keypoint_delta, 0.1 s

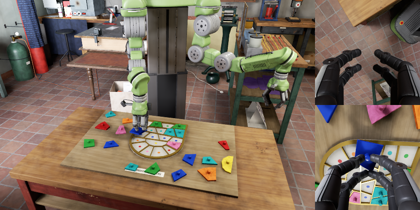R -84 650 939, 0 100 -1, 17 1 99, 7, tips 18 -11 146, 18 12 146, -18 7 144, -18 -4 144. L 591 610 1081, -1 100 0, -72 -1 70, 26, tips 18 21 147, 18 -21 147, -18 -21 147, -18 21 147. Base. Camera 716, -1 49 87, 100 1 0

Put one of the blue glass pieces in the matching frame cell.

R511508510505500510496500495t500513494i500480491m500487494r500513493 L500499500497500502503500496t500500501i500500500m500500500r500501500 B500500500
